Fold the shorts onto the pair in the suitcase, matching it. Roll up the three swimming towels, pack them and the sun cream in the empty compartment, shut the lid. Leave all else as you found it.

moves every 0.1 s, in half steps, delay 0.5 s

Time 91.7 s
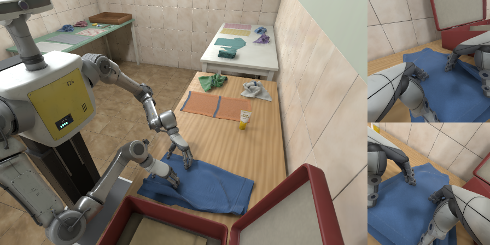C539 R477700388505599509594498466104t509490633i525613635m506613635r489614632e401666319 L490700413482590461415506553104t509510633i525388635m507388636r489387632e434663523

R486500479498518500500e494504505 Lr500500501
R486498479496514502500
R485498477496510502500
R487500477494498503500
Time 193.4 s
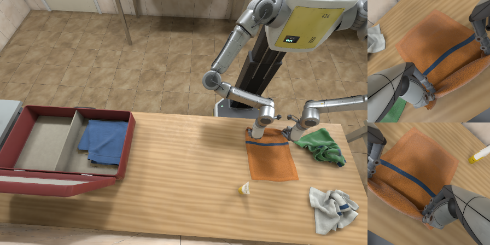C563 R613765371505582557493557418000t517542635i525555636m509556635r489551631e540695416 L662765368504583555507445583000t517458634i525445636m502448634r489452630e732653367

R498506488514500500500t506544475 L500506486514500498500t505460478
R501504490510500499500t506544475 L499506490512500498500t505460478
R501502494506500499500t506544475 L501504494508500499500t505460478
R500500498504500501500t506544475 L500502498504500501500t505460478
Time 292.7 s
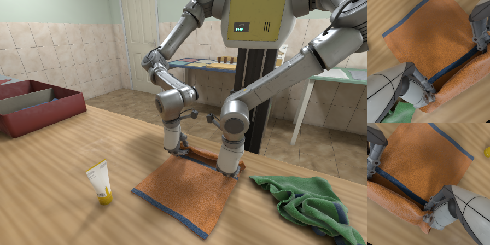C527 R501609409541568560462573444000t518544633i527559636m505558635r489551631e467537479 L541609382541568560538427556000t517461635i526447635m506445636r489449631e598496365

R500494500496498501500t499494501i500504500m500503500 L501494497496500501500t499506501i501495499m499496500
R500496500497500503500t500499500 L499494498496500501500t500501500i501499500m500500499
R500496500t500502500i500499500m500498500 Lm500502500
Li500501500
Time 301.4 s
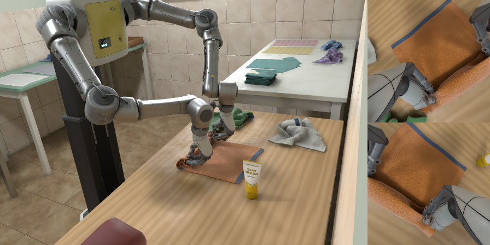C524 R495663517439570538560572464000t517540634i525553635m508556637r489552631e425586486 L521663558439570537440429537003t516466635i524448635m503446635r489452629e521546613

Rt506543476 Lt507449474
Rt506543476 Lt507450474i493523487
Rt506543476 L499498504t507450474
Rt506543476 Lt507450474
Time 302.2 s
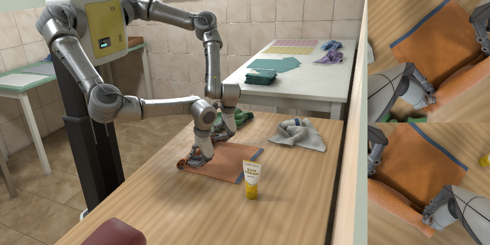C524 R496663516438568538558573465000t517540634i525553635m508556637r489552631e428586487 L521663558438568538442427536003t516465635i525448635m508445636r489451629e520548612

R498496501499500498500t503530486i496487493m497491494r500505501 L498496501t505463484i496513493m498506495r500495501
Rt500507496i500506500m499506498r500512501 L498494501499502498500t501487495i499494500m499493499r500485502
R500494500497500497500t499492500i500510499m501515499r500516501 L501494502499502496500t500503499i500483501m499486500r500480502
R502494499497500497500t498488501i501516500m501516500r500511500 L501494502497500497500t499506499i500480501m500487500r500486500
R501494502497500497500t498486502i500515499r500509499 L500492500497500497500t499509500i499486499m500489500r500491500
R501492502497500497500t499494500i500508500m500504500 L500492500497500497500t499505500i500495499m500496500
R500494500499500496500t500499500i500501500r500503500 Lt500501500i500501499m499500500
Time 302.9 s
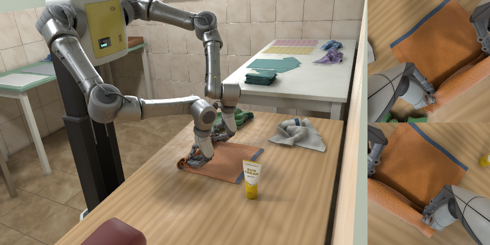C524 R496663516438568538558573464000t517541634i525554636m506555636r489553631e427586487 L522663558438568538442427536003t516465636i525448635m507445636r488450630e520548612

R500496500m500499500 L500496500499500498500t500499500i500503500m500502500
Ri500498500 L500496500499500498500
Ri500499500
hold
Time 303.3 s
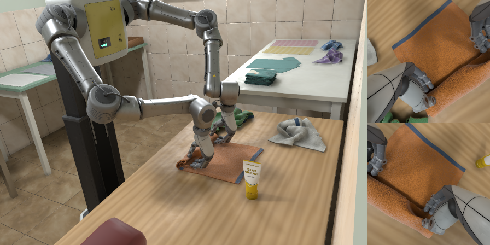C524 R497662516440571537560571463023t515531634i525570635m507571635r489568632e427586487 L522662557440571537440429537024t515469634i525428636m507429635r488431631e521547613

hold
R502492499496500495500t500498500i500502500m500502500r500503500 L501494502496500495500t500503500i500497500m500497500r500497500
R504488499493500490500t499494500i500506500m500506500r500506500 L504490499493500490500t499506500i500494500m500494500r500494500
R504484499492500486500t499491500i500509500m500509500r500509500e492494486 L506484498492500486500t499509500i500491500m500491500r500491500
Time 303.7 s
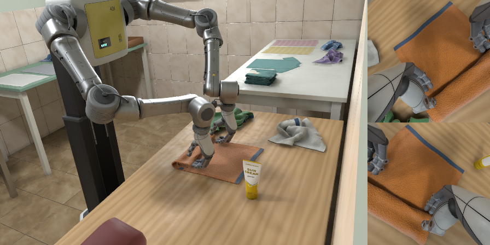C524 R497661516441572537561570463025t515530634i525571635m507571635r489571631e426586486 L523661557441572537439430537024t515470634i525429635m506429635r488429631e521546613

R504482499489500483500t499492500i500508500m500508500r500508500 L504480501488500481500t499508500i500492500m500492500r500492500
R498476501484500475500i500505500 L499476502484500475500
R491474505483500472500 L492476509483500472500e514464519
R484476509483500470500 L483476511483500472500e513480531
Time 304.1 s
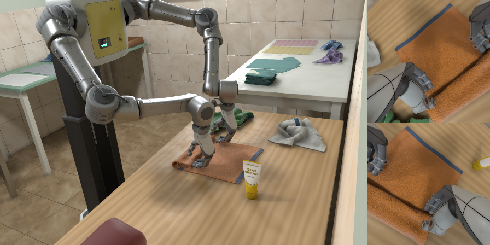C524 R498661515443574535563567461026t515529634i525572635m507572635r489573632e426585486 L523661557443574535437433539027t515471634i524428635m507428635r488427631e522545613

R481480512481500470500 L477480513481500472500e514506546
R477488515481500470500 L475490516481500470500e510528555
R473496516483500472500 L473496516481500470500e505544553
R473498516484500475500 L475498516482498476500e502540541
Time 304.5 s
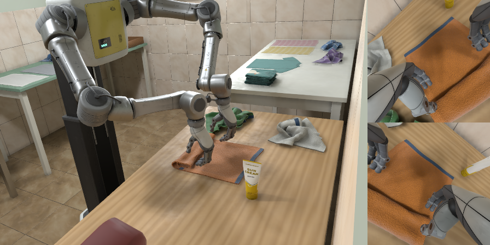C524 R499657515455585527573552455044t514521634i525581635m507581635r488582632e421585481 L525657556456585528427448545044t514479634i525419635m507419635r488419631e525537616

R473498516487500479500 L475500514486498479500
R478498511491500484500 L481500512489500484500
R483500507493500490500 L486500508493500490500
R491502505496500495500 L493500506496500495500
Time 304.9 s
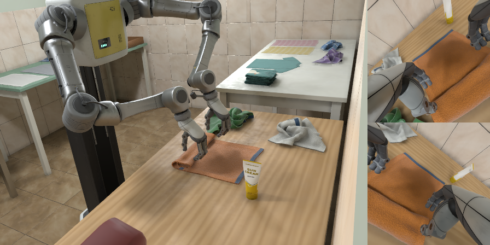C524 R496654516477596514582527450044t514520634i525581635m507581635r488582632e410589479 L521654558477596516418472551045t514480634i525419635m507418635r488418631e528536626

L497500503499500498500
hold
hold
R497498503499500498500t500499500i500501500m500501500r500501500 L496498501499500498500t500501500i500499500m500499500r500499500
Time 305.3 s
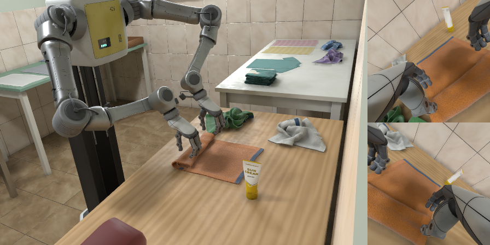C524 R491653519491599506585511448044t514520634i525581635m507581635r488582632e401593479 L517653560491599505415489552045t514480634i525419635m507418635r488418631e528544633

R495496504497500497500t499496500i500504500m500505500r500504500 L494498502497500497500t499505500i500495500m500496500r500495500
R493498504496500495500t499492500i500508500m500508500r500508500 L491500505497500497500t499508500i500492500m500492500r500492500
R493500506496500493500t498490500i500510500m500510500r500510500 L491500505496500495500t498510500i500490500m500490500r500490500
R491500505496500493500t498489499i500511500m500510500r500511500 L488500503495500491500t498511500i500489500m500489500r500489500
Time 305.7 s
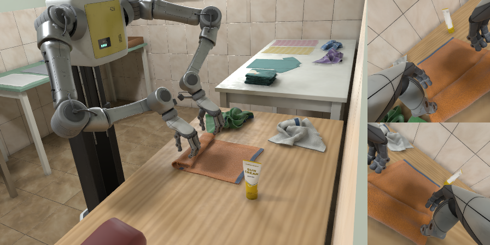C524 R491654519492600505585509448044t514520634i525581635m507581635r488582632e399594480 L516654561493600505415491552045t514480634i525419635m507418635r488418631e527545634

R491500505495500491500t498489499i500511500m500511500r500511500 L486500502495500491500t498511500i500489500m500489500r500489500
R491500505493500490500t498489500i500511500m500511500r500511500 L488502503495500491500t498511500i500489500m500489500r500489500
R492502507493500490500t498489500i500511500m500511500r500511500 L490502503493498490500t498511500i500489500m500489500r500489500
R493502506495498491500t498489500i500510500m500511500r500511500 L490502503493498490500t498511499i500489500m500489500r500490500e493520498
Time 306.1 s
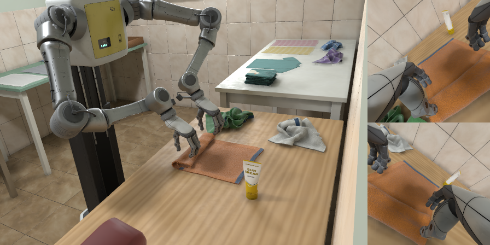C524 R490654520495600503585506448056t513515634i525587635m507587635r488588632e398594480 L515654561495600503415494552057t513485634i525413635m507413635r488412631e527546635

R495502504495498491500t499491499m500510500r500510500 L490502503495500489500t499509499i500491500m500490500r500491500e494514495
R495502504493500490500i500505499 L492502502495500491500e495514497
R493504504493500490500 L492502502493500492500
R495504504495500491500t500499500 L492504502493500490500
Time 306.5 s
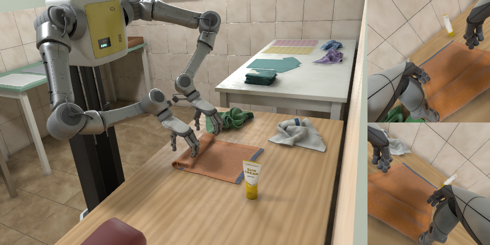C524 R489654520501600499585498448080t511503634i525600636m507599635r488600632e395596481 L513654561501600500415501552081t511498634i525400635m507400636r488400632e526550636

R497504503495500491500 L494504502493500490500
R497504503495500491500e497502503 L496504501495500491500
R497506503495500491500 L497506503496500493500
R498508501 L498510501
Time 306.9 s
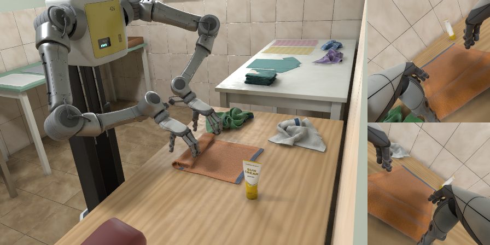C524 R488655521509599495585490449104t509491633i525610635m507612635r488613632e392598483 L512655561509600495415510552104t509510633i525388635m507388636r488388632e525554636

R500514500 L500516500e492522509
R502520499 L502520499e489528514
R502524501 L502522501e489528512
R502522499 L502522501
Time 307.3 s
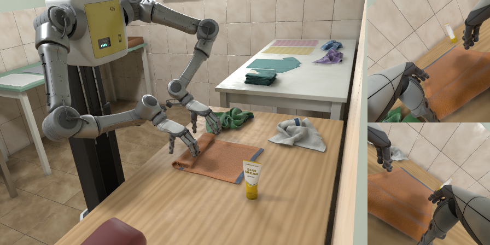C524 R488656521517598490584481449104t509490633i525612635m507613635r488613632e390599484 L511656561517598490416519551104t509510633i525389635m507387636r488387632e523559636

R502518499 L502520499
R502514499 L501516498
R500510500 L502510499
R500506500
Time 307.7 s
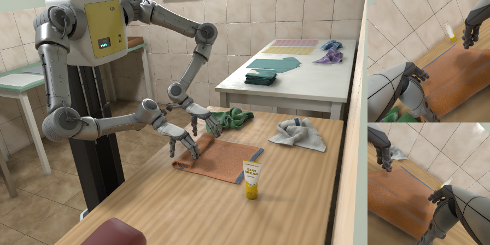C524 R488660521518598490584479449104t509490633i525612635m507613635r488613632e389600485 L512660561517598490416520551104t509510633i525389635m507387636r488387632e522563638

hold
hold
hold
R504498499 L503498497
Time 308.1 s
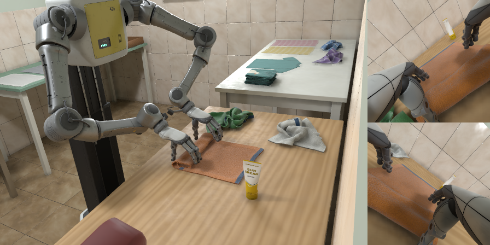C524 R489664520518598490584479449104t509490633i525612635m507613635r488613632e389602486 L513664560517598489416520551104t509510633i525389635m507387636r488387632e520567638

R509498495 L508498493
R516498491 L516498491
R520496490 L522496489
R524486489e525490493 L524488489e505484490
R525478486 L525480486e509478489
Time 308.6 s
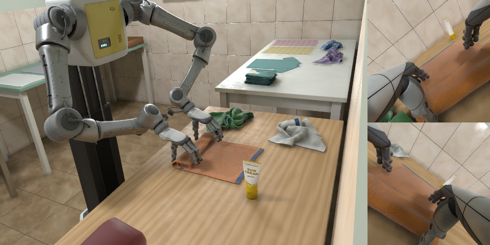C524 R489665520518598490584479449104t509490633i525612635m507613635r488613632e389602487 L513665560517598489416520551104t509510633i525389635m507387636r488387632e520568638

R527476486 L527476486e508480493
R529476485 L529476485e508480493
R529482485 L529482485e506484492
R530486483 L531486485e505484490
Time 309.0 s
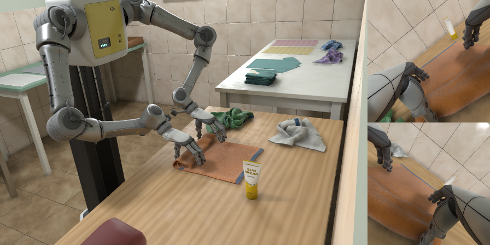C524 R493665518518598490584480449104t509490633i525612635m507613635r488613632e392601487 L516664558517598490416520551104t509510633i525389635m507387636r488387632e520567638

R533490484 L533490484e503488489
R534494482 L533494484e501492489
R532494482 L533496484e501494489
R532496482 L534494482e500496487
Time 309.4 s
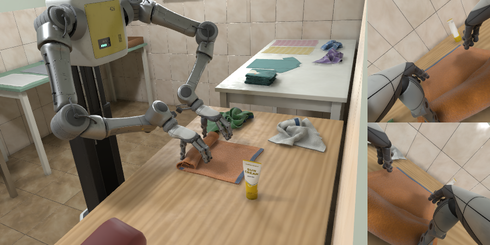C524 R500660515518598490584480449104t509490633i525612635m507613635r488613632e397599484 L523660555517598489416520551104t509510633i525389635m507387636r488387632e522562636

R534496482 L532496482e499500488
R533498484 L532498482e498498486
R527498486 L527498486e498500486
R521500487 L522498489e497504490
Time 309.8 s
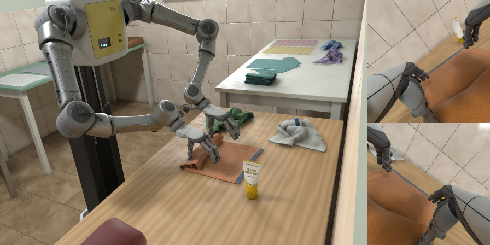C524 R507658511518598490584480449104t509490633i525612635m507613635r488613632e402596484 L531658551517598490416520551104t509510633i525389635m507387636r488387632e523559635

R517500493 L517500493e497504490
R511498495 L512500497e497502490
L506498498
R500498500
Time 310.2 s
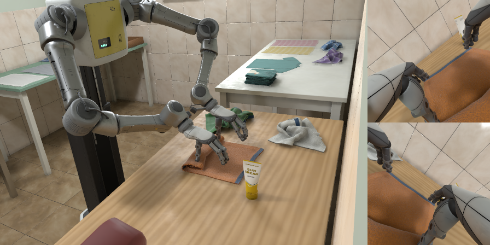C524 R515658507517598490584480449104t509490633i525612635m507613635r488613632e407595484 L539658546517598489416520551104t509510633i525389635m507387636r488387632e523558632

hold
hold
R496478501 L496480501
R493460504501500502500 L493462504501500502500
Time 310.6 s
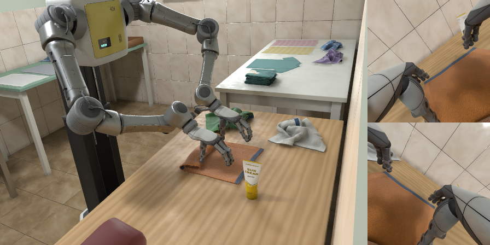C524 R519658505518598490584480449104t509490633i525612635m507613635r488613632e410594485 L542658545517598489416520551104t509510633i525389635m507387636r488387632e523558631

R480464510506500513500 L481464512508500512500
R466478518513500523500 L466478518515500523500e515452494
R457488523515500523500 L457488523515500523500e511456488
R457494523512500519500 L457494523511500517500
R472498517 L471496515507500510500
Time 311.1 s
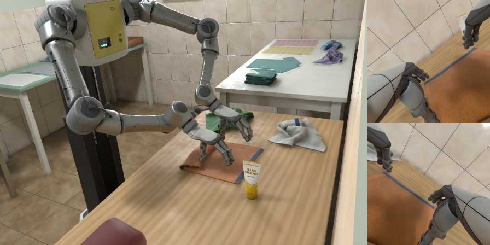C524 R519657505518598490584479449104t509490633i525612635m507613635r488613632e410593484 L542657545517598489416520551104t509510633i525389635m507387636r488387632e523557631

R490498507501500504500
hold
hold
hold
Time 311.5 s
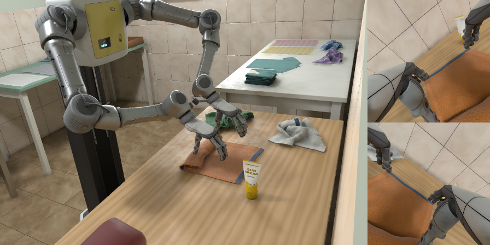C524 R513652507507600496585492448104t509490633i525612635m507613635r488613632e410590480 L537652548506600496415508552104t509510633i525389635m507387636r488387632e526547631

hold
hold
L498498501
hold
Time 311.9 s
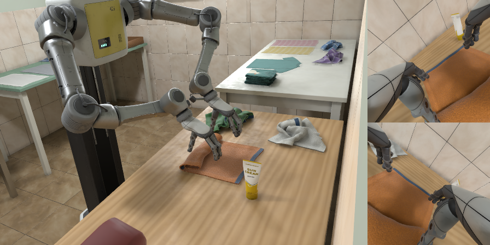C524 R508652510500600500586500448104t509490633i525612635m507613635r488613632e409590479 L532652550500600500414500552104t509510633i525389635m507387636r488387632e527546631

hold
R493498506499498498500 L490498501498500499500
R486498510499498496500e495500497 L482498503497502497500
R480498516496496495500 L474498505496504495500
R477500521496494493500 L469500507496504493500
R472502525495494491500 L463502509493506492500
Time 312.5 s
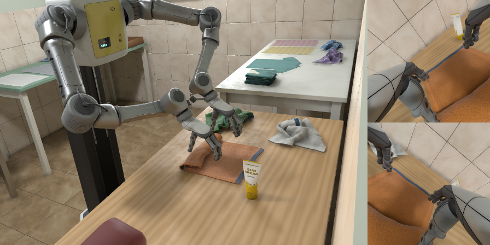C524 R508652510500600500586500448104t509490633i525612635m507613635r488613632e409590479 L532652550500600500414500552104t509510633i525389635m507387636r488387632e527546631

R468504526495494489500 L459504508493508490500e493524506
R469506524495492489500 L462506507493508490500e494520502
R475508520495492489500 L469508507493508490500
R481510514495492489500 L475510507493508490500
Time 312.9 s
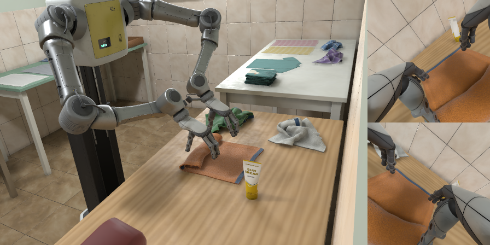C524 R505652513503600498587496450104t509490633i525612635m507613635r488614632e407590479 L528651550503600498415504553104t509510633i525389635m507387636r488387632e526547632

R486510510495494489500 L483512505493506490500
R490516507496496493500 L488516503494504493500
R495520504e497504505 L495520504
R496528501499498498500e500504506 L499528502
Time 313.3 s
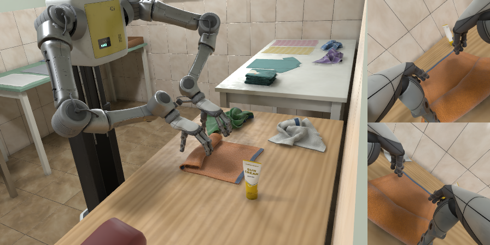C524 R500652517511599495588488455104t509490633i525612635m507613635r488614632e400593480 L521652552510599493419512557104t509510633i525389635m507387636r488387632e525552634

R498534501e501510510 L498532501
R504532499e503510512 L504532499
R511526495e512506511 L511526495
R518514491 L519516492
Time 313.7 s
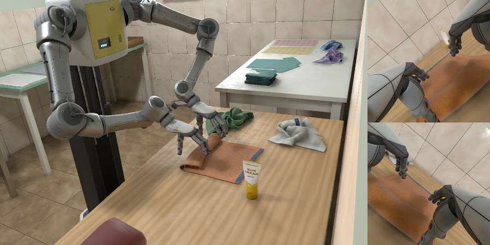C524 R497655519518598492589480460104t509490633i525612635m507613635r488614632e395596481 L517655552516598487423520560104t509510633i525389635m507387636r488387632e524558635

R524502489 L524504489
R525494486 L525494486e503490489
R525492486 L525490486e504486486
R525486486 L523484487e505486490
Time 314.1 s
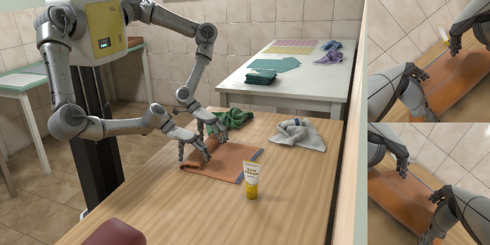C524 R498663519519598492589479460104t509490633i525612635m507613635r488614632e395598483 L518663552516598487423520560104t509510633i525389635m507387636r488387632e521563635

R524480489 L523480487e506482492
R524480489 L524480489
R524482489 L524484489
R523486487 L526486488
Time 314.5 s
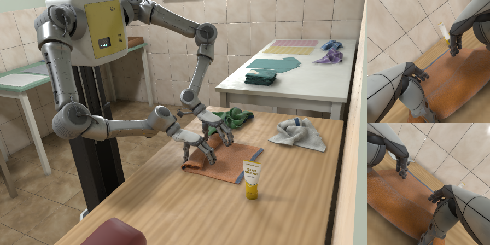C524 R503664516519598492590479460104t509490633i525612635m507613635r488613632e398597484 L523664549516598487423520560104t509510633i525389635m507387636r488387632e521563633

R525490486 L527488486
R527492486e527488498 L527492486
R527494486 L525494486
R527494486 L528494488e500494485
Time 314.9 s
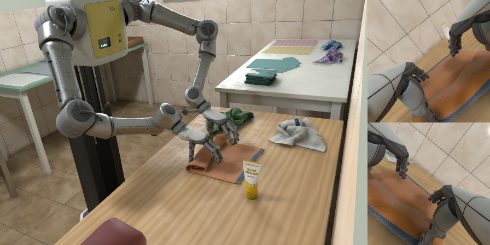C524 R508661513519598492590480460104t509490633i525612635m507613635r488613632e403595483 L528661546516598487423520560104t509510633i525389635m507387636r488387632e522559631

R528494488 L527496486
R527496486 L527496486
R527496486 L526498488
R521498487 L522498489
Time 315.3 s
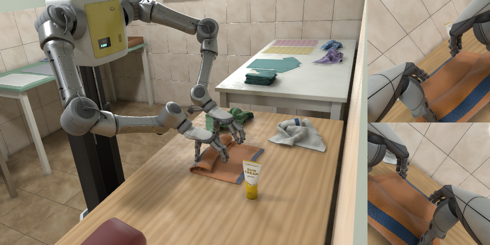C524 R515659510519598492590480460104t509490633i525612635m507613635r488613632e407593482 L535659543516598487423520560104t509510633i525389635m507387636r488387632e523558630

R518500491 L518498491
R513498494 L515498494
R509498495 L509500495e497500488
L504500499
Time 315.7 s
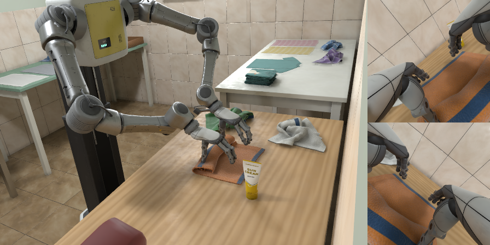C524 R522659506519598492590480460104t509490633i525612635m507613635r488613632e411592483 L541658539516598487423520560104t509510633i525389635m507387636r488387632e523557628

L500498500
hold
hold
R500490500 L500490500t500499501
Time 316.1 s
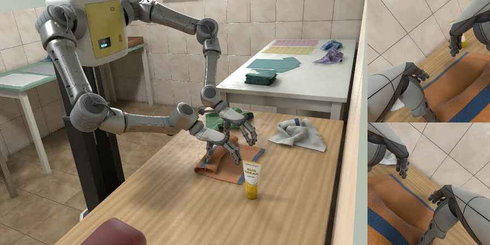C524 R526659504519598492590480460104t509490633i525612635m507613635r488614632e415591483 L546659537516598487423520560104t509511633i525389635m507387636r488387632e522557627

R502480499e508486493 L500480500
R497472503e507484488 L497472503
R488470508 L488470508
R470476517 L470476517
R453482524 L454484526e506490513
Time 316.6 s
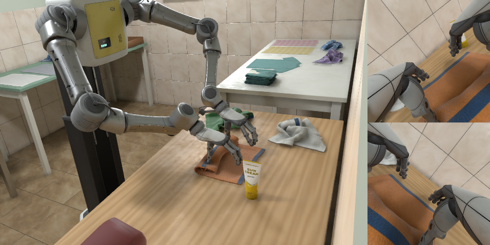C524 R526659504519598492590480460104t509490633i525612635m507613635r488613632e415591484 L546658537516598487423520560104t509511633i525389635m507387636r488387632e522557626

R446492528 L448492528t500501500e503496512
R450498527 L450498527e501504512
R455502526 L455502524e500510513
R463504521 L462504520e498510509
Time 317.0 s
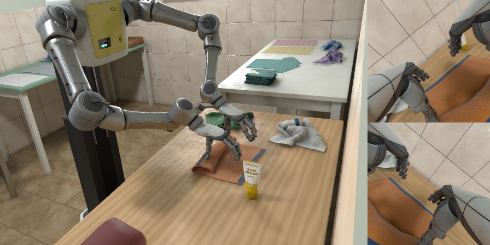C524 R525653505519598492589479460104t509490633i525612635m507613635r488614632e415588481 L544653538516598487423521560104t509510633i525389635m507387636r488387632e524553627

R472504517 L472504517e499506502
R481502512 L479502513
R488500508 L488500508
hold
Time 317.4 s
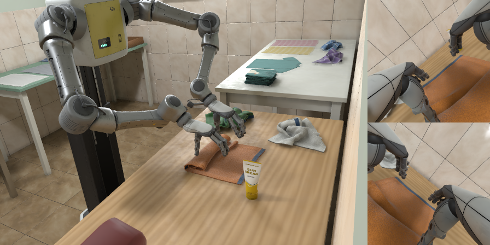C524 R513652510519598492589479460104t509490633i525612635m507613635r488613632e407590479 L533652544516598487423521560104t509510633i525389635m507387636r488387632e525551631

hold
hold
R495500504 L494500502500502500500
R487504506500502500500 L489504505
